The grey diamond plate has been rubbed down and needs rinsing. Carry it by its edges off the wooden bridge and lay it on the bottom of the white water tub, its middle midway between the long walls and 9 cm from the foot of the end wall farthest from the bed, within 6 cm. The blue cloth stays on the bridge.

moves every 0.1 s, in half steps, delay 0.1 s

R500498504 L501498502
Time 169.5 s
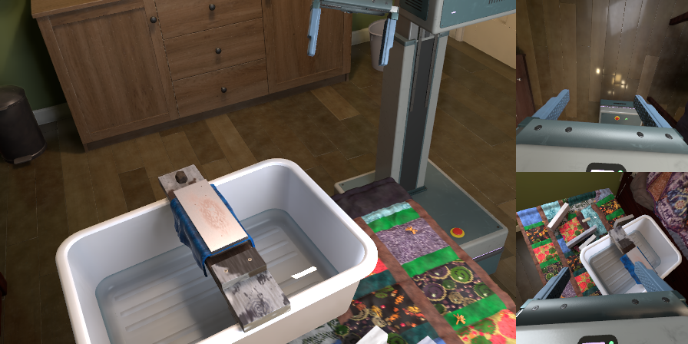C539 R529597439480580444402479504110e477583528 L743684455500600500407500464110e713662533

R500500500
R496508486497498499500
R492524460496496495500
R483548429493494494500
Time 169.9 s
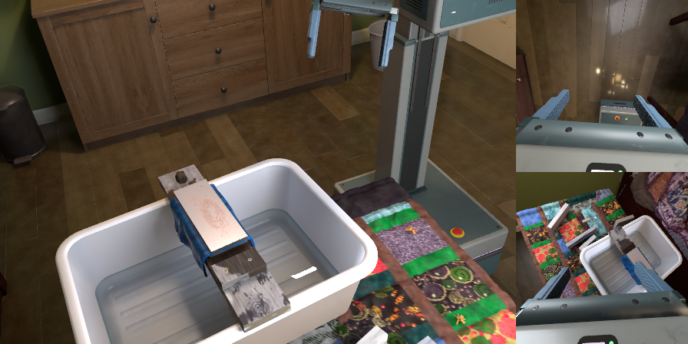C539 R528599435482580442402480503110e477586527 L743684455500600500407500464110e713662533

R474574403491494493500
R464600389491494495500e515606459
R458622387490496498500e521624458
R455638395e526636465
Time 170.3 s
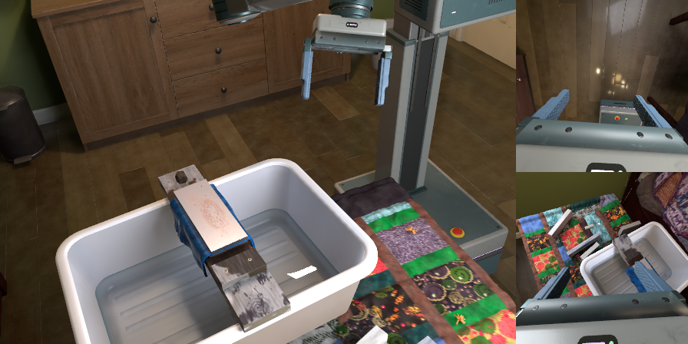C539 R523612419486578439401484501110e479601520 L743684455500600500407500464110e713662533

R456642412494498502500e529628472
R461630434497498503500
R471600458
R483560477
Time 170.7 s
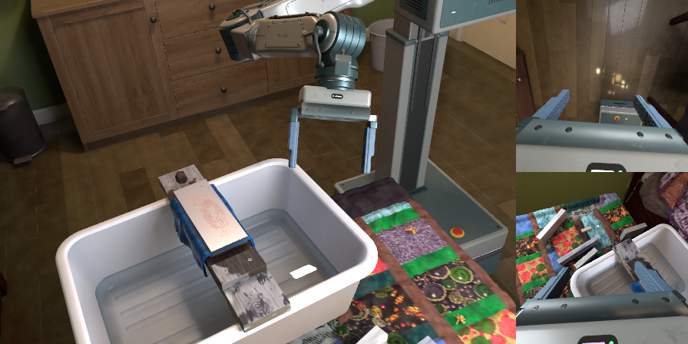C539 R517635405486577437402483500110e483618517 L743684454500600500407500464110e713662533

R492528492499500503500
hold
hold
hold
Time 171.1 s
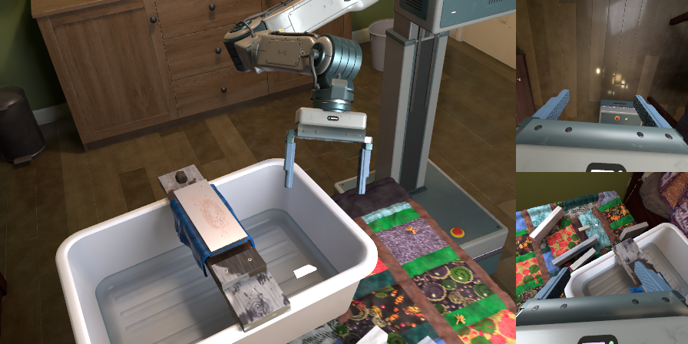C539 R516638405485577437402482501110e484621517 L743684455500600500407500464110e713662533

hold
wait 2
R501492508
hold
hold
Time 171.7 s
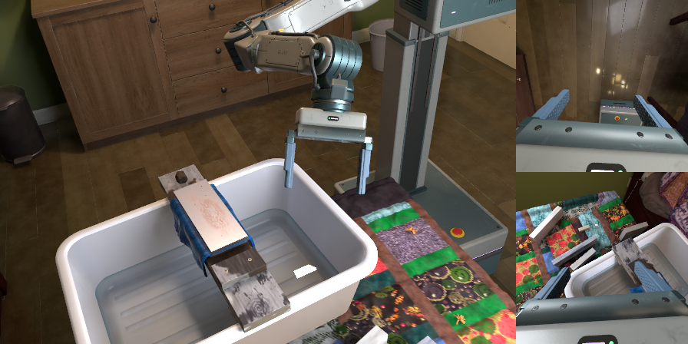C539 R516638405485577437402482501110e484620517 L743684455500600500407500464110e713662533

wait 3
L502496504
L502490504
Re501496502 L502486504e499486498
Re502490504 L501480502e499480498
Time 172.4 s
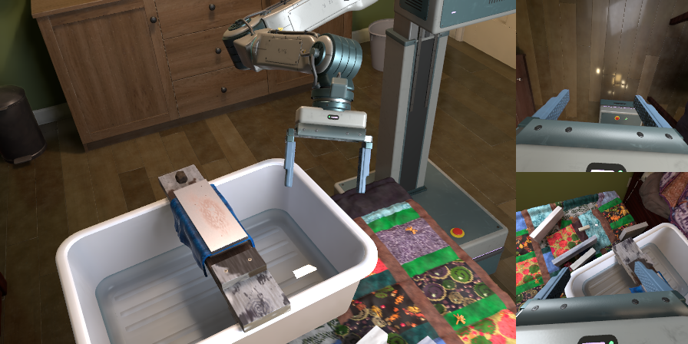C539 R516637405485577437402482501110e484620517 L743683455500600500407500464110e713662533

Re500484504 L501476502e500472500
R501498506e500484504 L502472504e499470498
Re502482504 L501466502e499466498
Re502480506 L501460502e499460498
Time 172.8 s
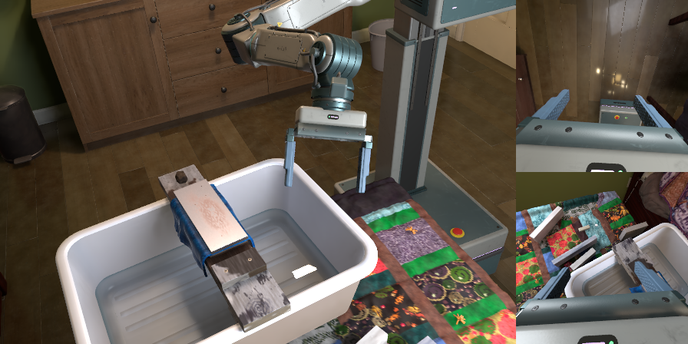C539 R516637405485576437402482501110e483615518 L743679455500600500407500464110e713657533

R502498504e504480505 L501454502e499454498
Re504480505 L501450502e499450498
R500498504e506488504 L502450504e500458496
Re506486504 L502448504e500454496
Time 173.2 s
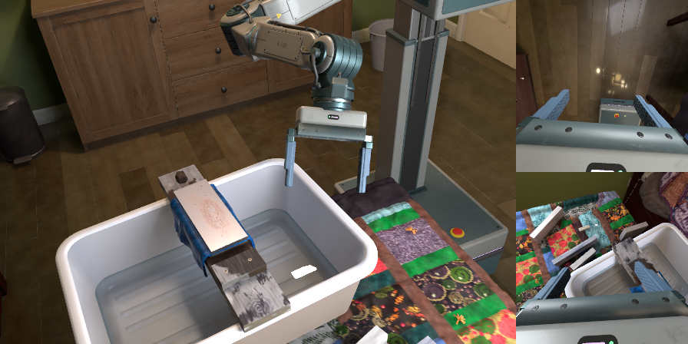C539 R516638405485576437402482501110e483612519 L743672455500600500407500464110e713651533

Re507482506 L501442502e499446498
Re509482505 L500442504e499444498
Re511486506 L500442504e499442498
Re513488505 L500442504e499442498
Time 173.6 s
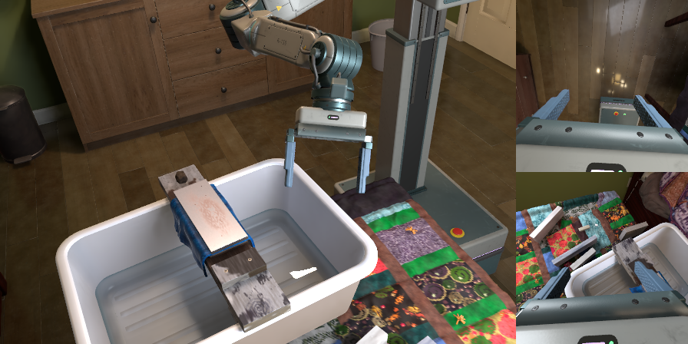C539 R516638405485576437402482501110e484607520 L743664455500600500407500464110e713642533

Re513490505 L501442502e499440498
Re516490506 L501444502e499440498
Re516490506 L501442502e499440498
Re518490506 L501442502e499440498
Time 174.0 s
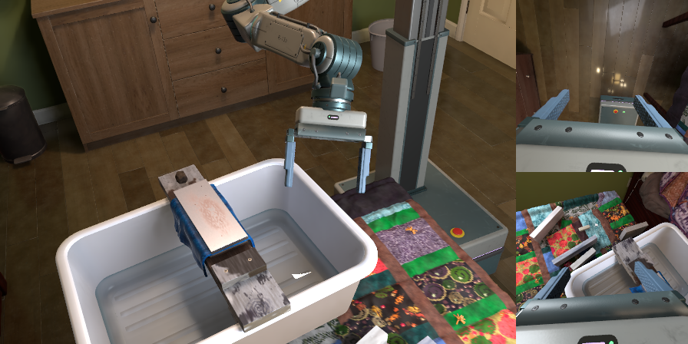C539 R516638405485577437402482501110e486604522 L743654455500600500407500464110e713633533

Re518492507 L502440504e501440497
Re520492507 L502442504e501442497
Re520492507 L502444504e499442498
Re522492506 L501448502e500444500
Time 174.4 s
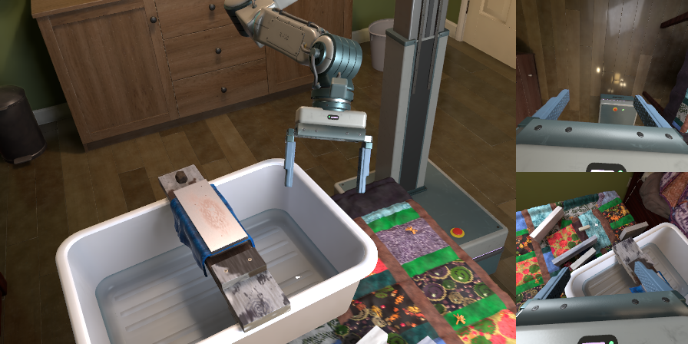C539 R516638405485577437402482501110e488601523 L743645455500600500407500464110e713624533

Re522492506 L501452502e500444500
Re522492506 L501458502e500450500
Re519494505 L502462504e500456500
R502494504e517496504 L502466504e499464498
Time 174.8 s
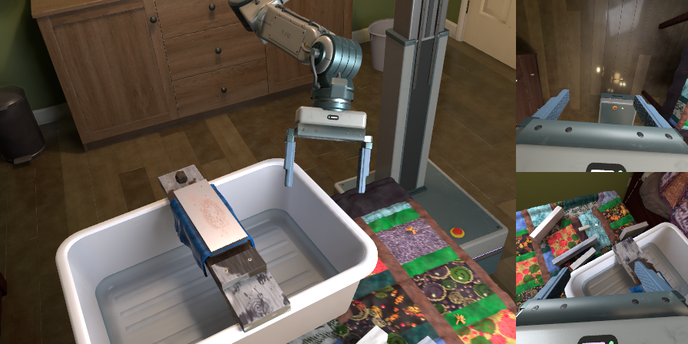C539 R516638405485577437402482501110e491599524 L743638455500600500407500464110e713616533

Re514496503 L502470504e499470498
L501476502e501476497
L501482502e501482497
L501488502e501488497
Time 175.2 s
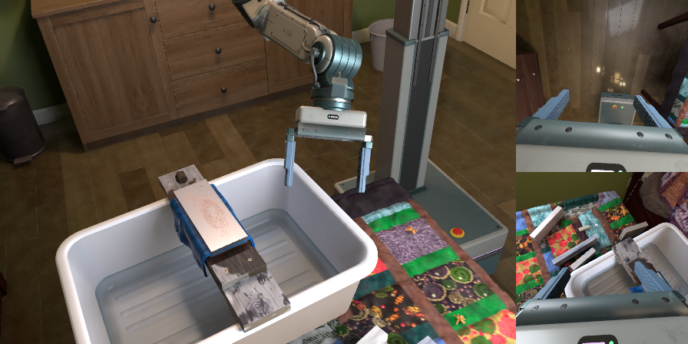C539 R516638405485577437402482501110e492598525 L743634455500600500407500464110e713612533

hold
hold
hold
R492504506492498501500 L502496504
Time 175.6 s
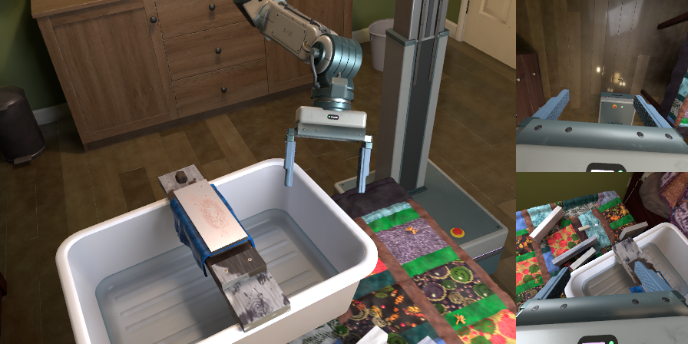C539 R516638405485576437402482501110e492598525 L743633455500600500407500464110e713612533

R479514511486496504500
R456528519474490505500
R437536525467486503500
R419540530461480499500
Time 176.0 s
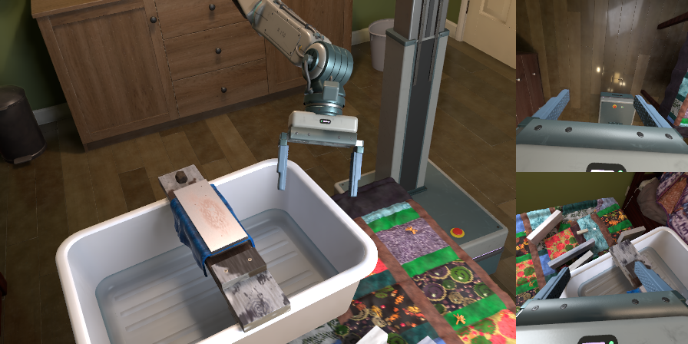C539 R510642407486568428402480499110e486591531 L743633455500600500407500464110e713612533

R411538531463476494500
R417530529472472490500
R427522527482470488500
R431514523488470488500
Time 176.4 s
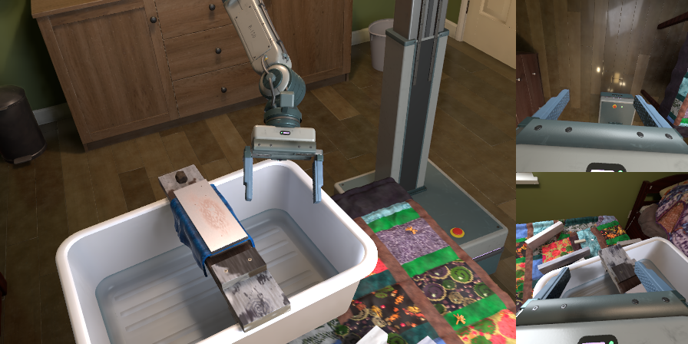C539 R496648411500554416402483489110e478577536 L743633455500600500407500464110e713612533

R428512529500468489500
R416512538509464490500e492462492
R411514547521464493500e496470491
R411520556533466497500
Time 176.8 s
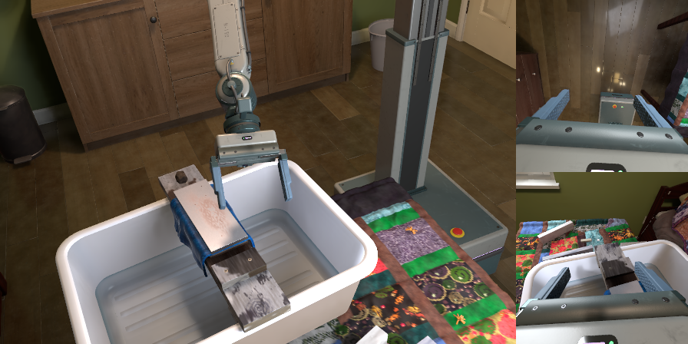C539 R483651414519555419405489471110e477570535 L743633455500600500407500464110e713612533

R416526564542472502500
R420526567548478506500
R428526566548486510500
R434524563549490514500
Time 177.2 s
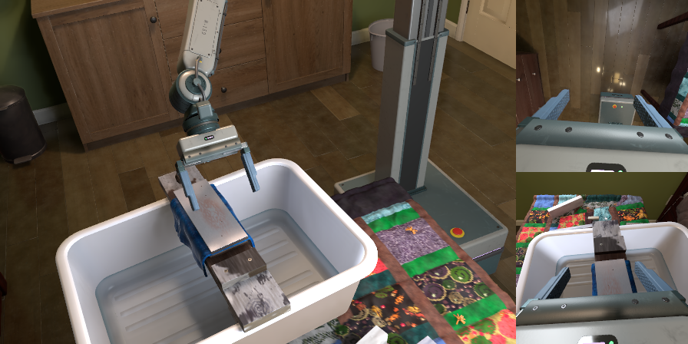C539 R468656424528575440411497455110e477570533 L743633455500600500407500464110e713612533

R447520553540494513500
R460514543533496512500
R476508530521498508500
hold
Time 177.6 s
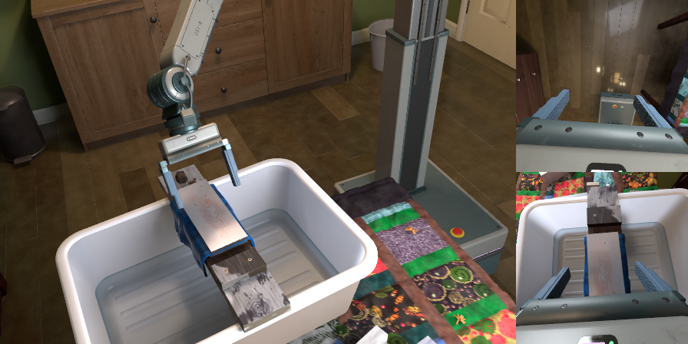C539 R462659430524586455412500452110e478573532 L743633455500600500407500464110e713612533

hold
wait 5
R503494503
hold
hold
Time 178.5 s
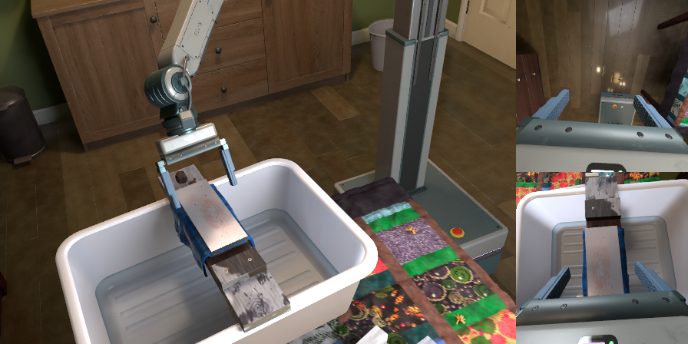C539 R461659430524586456412500452110e478573532 L743633455500600500407500464110e713612533

hold
R501510502
R500528500
R502544499
R504548498
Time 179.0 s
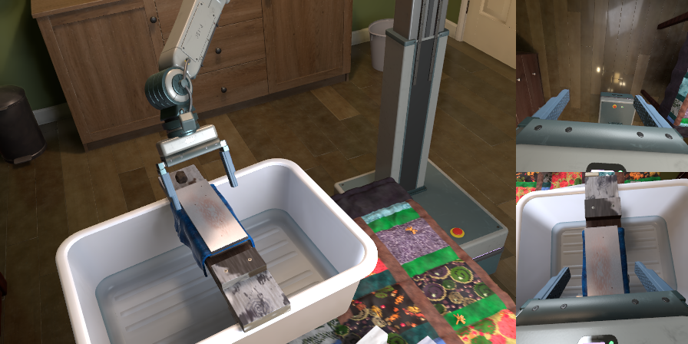C539 R461662430524586456412500452110e481579532 L743633455500600500407500464110e713612533

R504544498500502500500
R502534499
hold
R502506504500500500500
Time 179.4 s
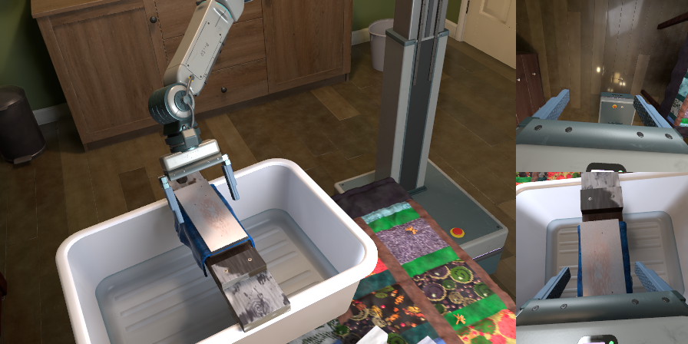C539 R461669429524586456412500453110e484587530 L743633455500600500407500464110e713612533

hold
R502498506500500500460
R502496504500500500460
R502496504500500500460
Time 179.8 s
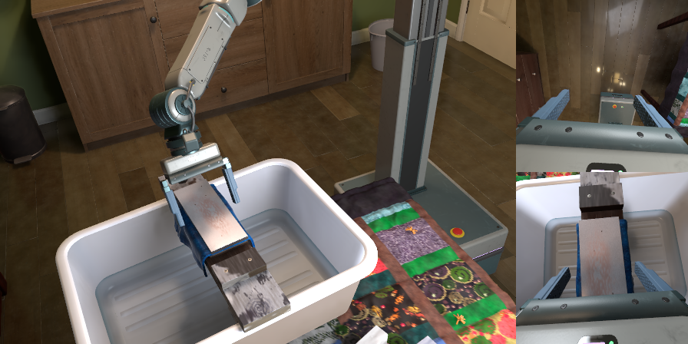C539 R461670429524587456412500453110e485588530 L743633455500600500407500464110e713612533

hold
R502496504500500500460
R502496504500500500473
hold
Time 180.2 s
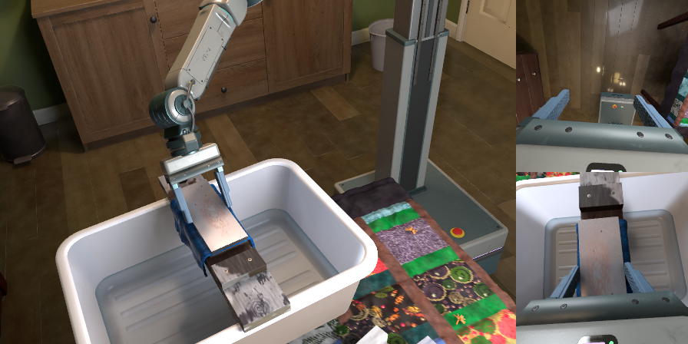C539 R461670429524587456412500453076e485588530 L743633455500600500407500464110e713612533

hold
R502494504
R502488504
R503478503
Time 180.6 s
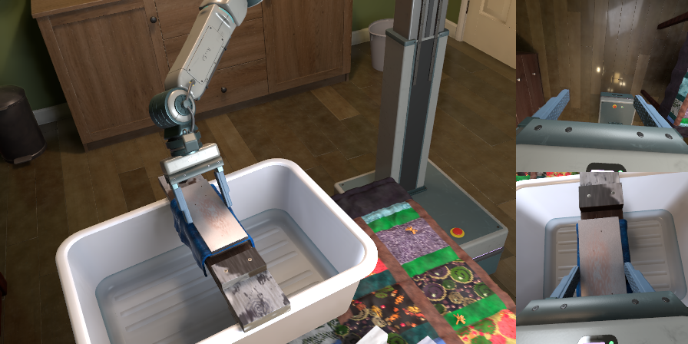C539 R461670429524587456412500453076e485588530 L743633455500600500407500464110e713612533

R508464503
R512450503
R517442504
R519442509
